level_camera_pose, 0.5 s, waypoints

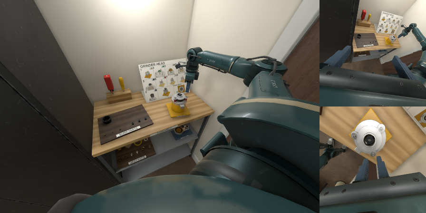R 179 376 584, 0 100 0, 31 0 95, 22. L -308 -14 12, 12 60 79, 98 -21 0, 110. Base. Head -38 42. Camera 573, 0 67 74, 100 0 0
R545594396500600500531500595022 L423496253512560579598479500110 B500500500 E500500

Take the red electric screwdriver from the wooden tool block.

R548594396500600500532500595022 B504504503
